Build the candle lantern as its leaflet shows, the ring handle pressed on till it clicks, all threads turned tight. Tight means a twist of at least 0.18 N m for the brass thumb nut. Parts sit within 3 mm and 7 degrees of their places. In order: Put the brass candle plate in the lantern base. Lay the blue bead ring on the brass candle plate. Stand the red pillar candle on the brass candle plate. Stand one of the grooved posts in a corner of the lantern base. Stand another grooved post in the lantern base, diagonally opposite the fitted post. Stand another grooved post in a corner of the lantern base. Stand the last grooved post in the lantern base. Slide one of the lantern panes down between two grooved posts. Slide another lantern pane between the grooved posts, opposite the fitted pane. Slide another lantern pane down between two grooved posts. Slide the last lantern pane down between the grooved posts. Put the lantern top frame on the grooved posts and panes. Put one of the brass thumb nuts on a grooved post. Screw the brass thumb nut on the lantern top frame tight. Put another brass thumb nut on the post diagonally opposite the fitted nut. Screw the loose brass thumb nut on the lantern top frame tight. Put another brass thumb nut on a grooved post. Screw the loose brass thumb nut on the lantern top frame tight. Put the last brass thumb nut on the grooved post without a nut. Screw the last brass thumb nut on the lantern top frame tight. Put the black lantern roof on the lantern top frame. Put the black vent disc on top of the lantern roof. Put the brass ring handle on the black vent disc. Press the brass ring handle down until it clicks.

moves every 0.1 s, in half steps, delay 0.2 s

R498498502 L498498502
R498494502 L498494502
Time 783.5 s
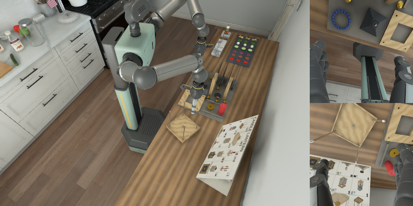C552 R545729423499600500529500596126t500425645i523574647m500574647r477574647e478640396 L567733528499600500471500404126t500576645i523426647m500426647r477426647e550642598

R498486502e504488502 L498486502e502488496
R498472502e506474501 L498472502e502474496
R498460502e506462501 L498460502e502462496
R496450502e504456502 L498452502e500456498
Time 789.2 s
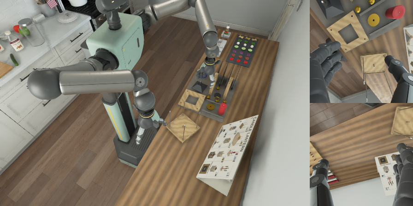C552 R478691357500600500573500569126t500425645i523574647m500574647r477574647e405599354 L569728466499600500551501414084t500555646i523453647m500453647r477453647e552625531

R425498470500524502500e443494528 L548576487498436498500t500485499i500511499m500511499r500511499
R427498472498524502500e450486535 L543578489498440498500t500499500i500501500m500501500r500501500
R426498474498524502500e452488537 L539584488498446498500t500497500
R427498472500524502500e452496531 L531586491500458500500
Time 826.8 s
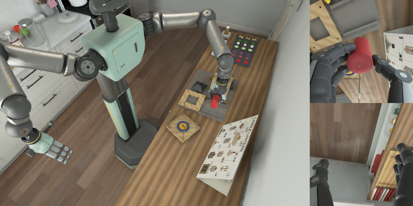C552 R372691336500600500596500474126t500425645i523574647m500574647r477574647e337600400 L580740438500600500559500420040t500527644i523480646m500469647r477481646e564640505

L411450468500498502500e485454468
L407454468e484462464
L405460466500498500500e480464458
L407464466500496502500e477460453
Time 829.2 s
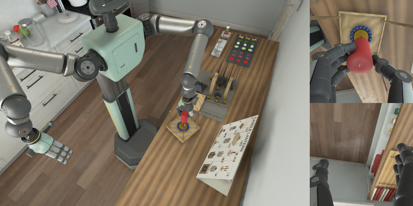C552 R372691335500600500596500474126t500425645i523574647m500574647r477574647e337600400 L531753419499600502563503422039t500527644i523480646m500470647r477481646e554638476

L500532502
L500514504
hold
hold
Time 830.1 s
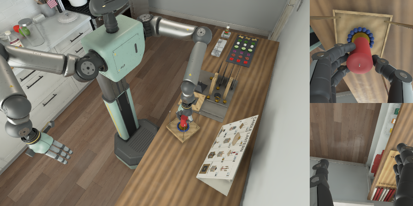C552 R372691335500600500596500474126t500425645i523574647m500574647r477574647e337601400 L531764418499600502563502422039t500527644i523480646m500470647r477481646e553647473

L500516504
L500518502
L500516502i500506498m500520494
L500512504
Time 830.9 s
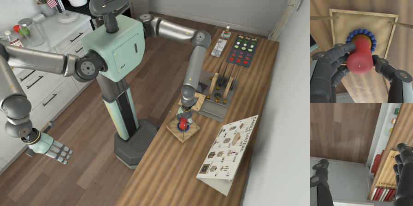C552 R372691335500600500596500474126t500425645i523574647m500574647r477574647e337601400 L531770419498600503563504422039t500527644i523480646m500470647r477481646e552651472

Lt500485495i500504499m500515496r500505498
Lt500495499i500501500m500505499r500502499
Lt500501500i500499500m500499500r500499500
hold
Lt500501500i500499500r500499500
Lt500501500i500499500m500499500r500499500
Lt500503500i500497500m500497500r500497500
Lt500507500i500490500m500494500r500490500
Lt500510500i500483500m500492500r500482500
Lt500507500i500487500m500495499r500487500
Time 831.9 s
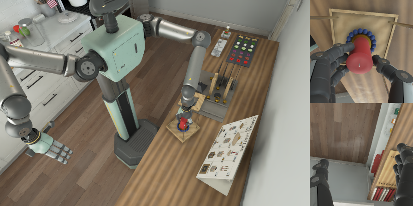C552 R372691335500600500596500474126t500425645i523574647m500574647r477574647e337601400 L531770419498600503563504422045t500529644i523478646m500467647r477478646e552651472

Li500493500m500499499r500493500
hold
L500496504t500498500i500502500m500502500r500502500
L500482504t500495500i500505500m500505500r500505500
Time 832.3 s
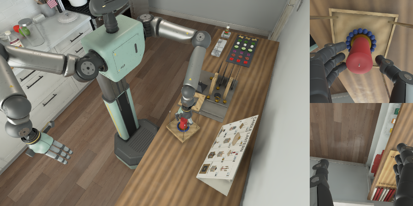C552 R372691335500600500596500474126t500425645i523574647m500574647r477574647e337601400 L531770419498600503563504422058t500537644i523464646m500461646r477464646e552651471

L500462502t500491500i500509500m500508500r500509500
L500438502t500494500i500510500m500510500r500510500
L500424504t500496500i500504500m500510500r500505500
L500412504t500496500i500504500m500504500r500504500e503440514
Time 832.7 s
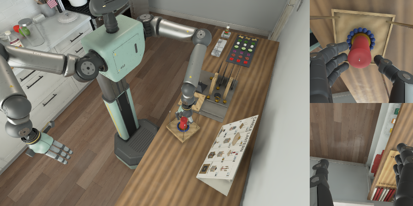C552 R372691335500600500596500474126t500425645i523574647m500574647r477574647e337601400 L531763419498600503563503422046t500531645i523471646m500468646r477471646e553647473

L498412504t500496500m500504500e499440512
L498410504t500495499m500501500r500503500e498442516
L500408504t500500501i500500501r500501500e496444518
L500408504t500498500i500501500m500501500r500501500e494444517
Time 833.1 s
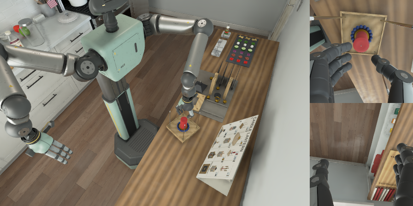C552 R372691335500600500596500474126t500425645i523574647m500574647r477574647e337600400 L531744419498600502563503422036t500528644i523474646m500474646r477475646e554634477

L500412504t500490498i500505499m500505499r500505499e492448517
L502414504t500499500i500501500m500500501r500501500e492450519
L505420511m500500501r500499500
L519444528500496500500
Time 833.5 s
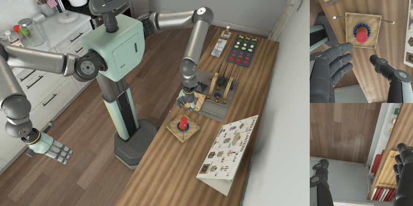C552 R372691335500600500596500474126t500425645i523574647m500574647r477574647e337600400 L531727419498600503563503422030t500524644i523476646m500476646r477477646e553625481

L535472548500494500500
L551500568500492500500
L562516581500490500500
L567526588500490500500e525514583
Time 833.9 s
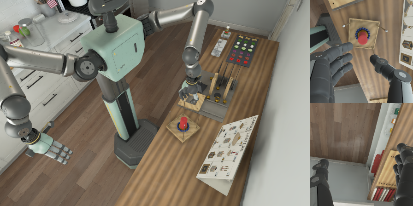C552 R372691335500600500596500474126t500425645i523574647m500574647r477574647e337600400 L538718427498600502566503425033t500526645i523475646m500475647r477476646e555618493

L565526587498490500500e519514584
L563526587500490498500
L565526585500490498500
L565526585500490498500
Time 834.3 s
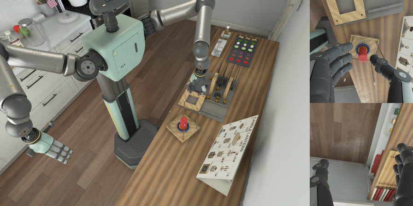C552 R372691336500600500596500474126t500425645i523574647m500574647r477574647e337600400 L552724446498600502572502430034t500526645i523475646m500475647r477475646e560622512

L565526587500490500500
L567526588498490500500e498522580
L567526588498490498500e492518574
L565524585500490498500
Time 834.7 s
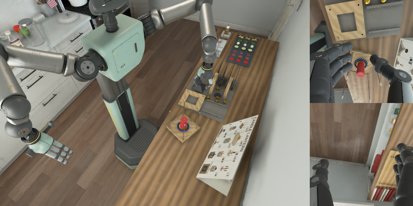C552 R372691335500600500596500474126t500425645i523574647m500574647r477574647e337600400 L567730464498600501577502436034t500526645i523475647m500475647r477475646e561628531

L563526585500490498500
L565526585500490498500e489538565
L563526587500490498500e488538559
L565526587500490500500
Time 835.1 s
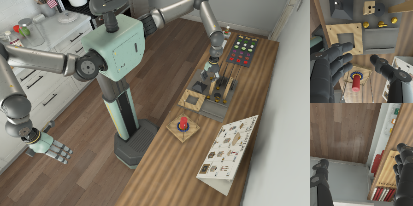C552 R372691336500600500596500474126t500425645i523574647m500574647r477574647e337600400 L579735480499600500581501441034t500526645i523475646m500475647r477475646e559631542

L564524583500490500500
L556524574500490498500e491530531
L549520566500492498500
L535514550500494498500
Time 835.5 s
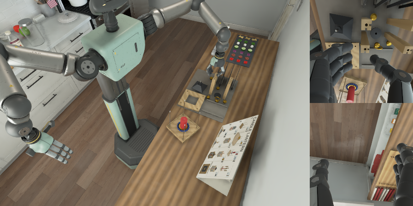C552 R372691336500600500596500474126t500425645i523574647m500574647r477574647e337600400 L593740498499600500585501447034t500526645i523475647m500475647r477475646e556638553

L521506530498496498500
L510502515
hold
hold
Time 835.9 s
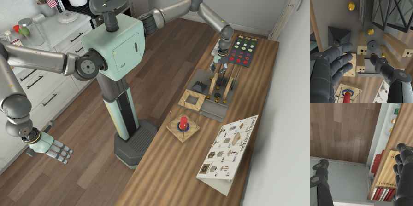C552 R373691336500600500596500474126t500425645i523574647m500574647r477574647e337600399 L600743507500600499587500451034t500526645i523475647m500475647r477475646e555643557

hold
hold
hold
L496498500
hold
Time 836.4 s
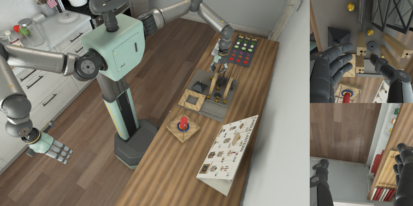C552 R372691336500600500596500474126t500425645i523574647m500574647r477574647e337600399 L600743507500600499587500451034t500526645i523475647m500475647r477475646e555643557

L498498500
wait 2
L500516502502500500500
L500536502e507522491
L500548502
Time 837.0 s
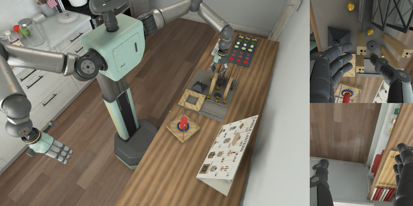C552 R372691336500600500596500474126t500425645i523574647m500574647r477574647e337600399 L600744507500600500587500451034t500526645i523475647m500475647r477475646e555643556

L500552504
L498554502e507524489
L496552502e505524486
L498542502e507520489
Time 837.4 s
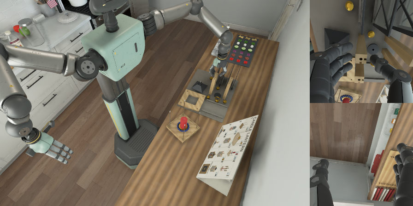C552 R373691336500600500596500474126t500425645i523574647m500574647r477574647e337600399 L601753507500600501587501451034t500526645i523475647m500475647r477475646e556647554

L500530502
L500516502
hold
hold
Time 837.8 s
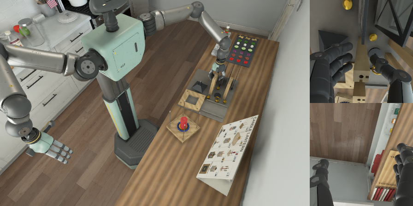C552 R372691336500600500596500474126t500425645i523574647m500574647r477574647e337600399 L600763507500600500587501451034t500526645i523475647m500475647r477475646e557651552

Lt500499500i500502500m500503499r500501500
Lt500496500i500505500m500506499r500504500
Lm500506500r500508500
Lt500496500i500505500r500504500
Lt500496500i500505500m500504500r500504500
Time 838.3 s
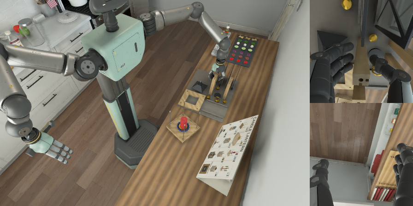C552 R372691336500600500596500474126t500425645i523574647m500574647r477574647e337600399 L600763507500600500587500451027t500524645i523479647m500479646r477479646e557651552

Lt500496500i500505500m500505500r500504500
Lt500496500m500504500
Lt500499500i500501500m500501500r500499500
Lt500497499i500501500m500502499r500499500
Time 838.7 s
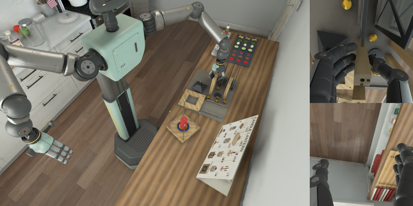C552 R372691336500600500596500474126t500425645i523574647m500574647r477574647e337600399 L600763507500600500587500451020t500520645i523484647m500483647r477484646e557651552

Lt500494498i500502499m500504498r500501499
hold
Lt500493498i500503499m500505498r500503499
Lt500495498
Lm500507499r500502500
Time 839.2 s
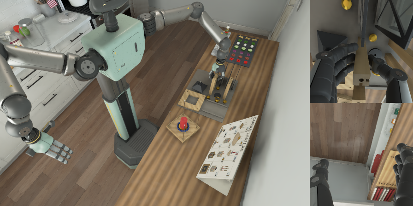C552 R373691336500600500596500474126t500425645i523574647m500574647r477574647e337600399 L600763507500600500587500451018t500518644i523486646m500482647r477484645e557651552

Lm500507498
L498496500
L498482500t500495499i500501500
L498464502
L498448502500498500500
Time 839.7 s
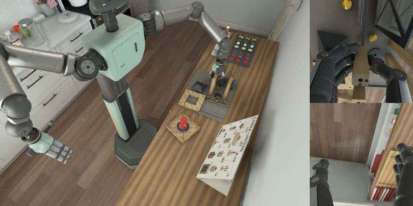C552 R373691336500600500596500474126t500425645i523574647m500574647r477574647e337600399 L600762507500600500587500451018t500518644i523488645m500482647r477486645e557651552

L498440502
L498436502
L498438502
L496440502
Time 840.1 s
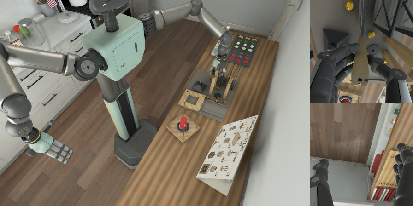C552 R372691336500600500596500474126t500425645i523574647m500574647r477574647e337600399 L600750507500600500587500451018t500517644i523488645m500482647r477486645e555648556

L498438502i500501500m500508498r500501500
L498438502
L498438500
L498436500e498474498
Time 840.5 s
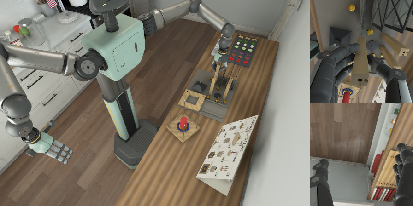C552 R373691336500600500596500474126t500425645i523574647m500574647r477574647e337600399 L600737507500600500587500451018t500517644i523489645m500482647r477487645e554645559

L496438498500502500500e498468496
L488436485500512500500e499462492
L477436467500522500500e502452480
L466442444502536500500e505450470
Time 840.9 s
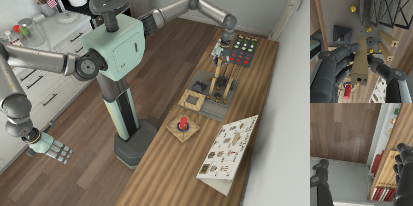C552 R373691336500600500596500474126t500425645i523574647m500574647r477574647e337600399 L600725506500600500587500450018t500517644i523489645m500482647r477487645e553640559

L455450427502548500500e510456459
L451456416502554500500e511454451
L449458412500556500500e510450447
L449462414500556500500e504444440
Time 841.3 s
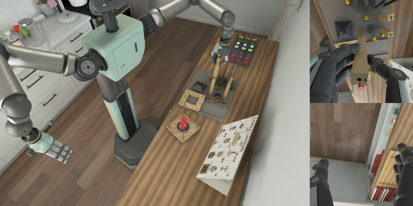C552 R372691336500600500596500474126t500425645i523574647m500574647r477574647e337600400 L593714493500600501568501427018t500517644i523489645m500482647r477487645e554631554

L449464414500556500500e503446436
L447466412500558500500e503454430
L447468410500558500500e504464428
L447474412500558500500e500468426
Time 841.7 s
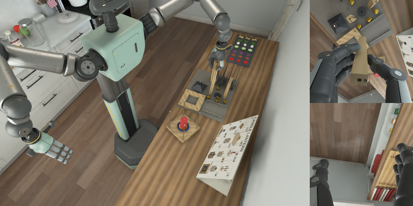C552 R372691336500600500596500474126t500425645i523574647m500574647r477574647e337600400 L582706474501600501532501405018t500517644i523489645m500482647r477487645e555619542

L447478412500558500500e496468421
L447484410500558500500e495472417
L447488410500558500500e491476413
L447494410502558500500
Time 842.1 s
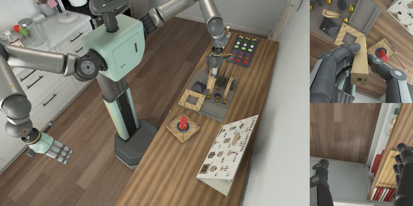C552 R372691336500600500596500474126t500425645i523574647m500574647r477574647e337600400 L571701454502600502489502401018t500517644i523489645m500482647r477487645e555611526

L447500410502560500500
L447504412500560502500
L449506414500556500500
L457516429500546500500m500509497r500501500
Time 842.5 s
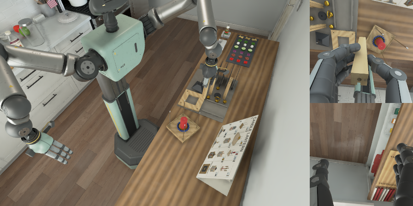C552 R372691335500600500596500474126t500425645i523574647m500574647r477574647e337600400 L558700431502600502442503418018t500517644i523489645m500482647r477487645e552607501

L469524448500536500500
L483528474500520500500
L495526493498508500500
L500516504
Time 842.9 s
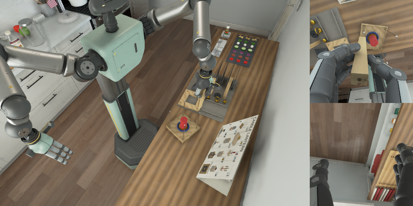C552 R372691335500600500596500474126t500425645i523574647m500574647r477574647e337600400 L551705419503600502423504437018t500517644i523489645m500482647r477488645e549607490

hold
hold
L498498502500500500500
hold
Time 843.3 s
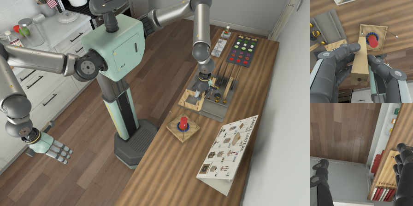C552 R372691336500600500596500474126t500425645i523574647m500574647r477574647e337600400 L551708419503600502422503438018t500517644i523489645m500482647r477488645e549609488

L504502498
L511504495
L511506493500502500500
L511506493
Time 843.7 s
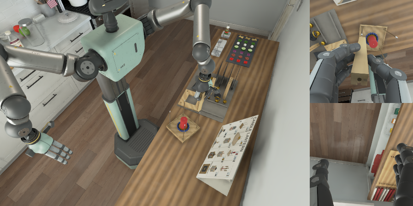C552 R372691335500600500596500474126t500425645i523574647m500574647r477574647e337600400 L551708418503600502422503438018t500517644i523489645m500482647r477488645e549610488

L508508497
L504510498
hold
hold
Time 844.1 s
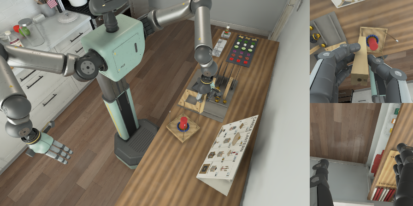C552 R372691335500600500596500474126t500425645i523574647m500574647r477574647e337600400 L554710416503600502421503438018t500517644i523489645m500482647r477488645e549611485

hold
hold
hold
L501498506
hold
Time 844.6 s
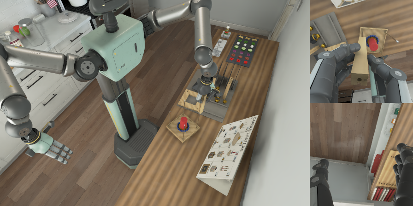C552 R372691335500600500596500474126t500425645i523574647m500574647r477574647e337600400 L554711416503600502421504438018t500517644i523489645m500482647r477488645e549611485

hold
hold
L500502504
L500506504
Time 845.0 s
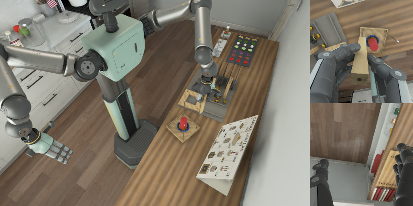C552 R372691335500600500596500474126t500425645i523574647m500574647r477574647e337600400 L554711416503600502421504438018t500517644i523489645m500482647r477488645e549611485

L500508504
L500508504
L500508504
L500508504
